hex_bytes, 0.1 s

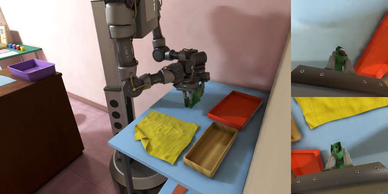R 211 547 895, 12 99 -8, -80 14 59, 20. L 312 549 1013, 11 99 -8, 79 -14 -60, 22. Base. Camera 623, -3 49 87, 100 7 0

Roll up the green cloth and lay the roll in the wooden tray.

800800800800800800FFC800800800800800800E018008007D4
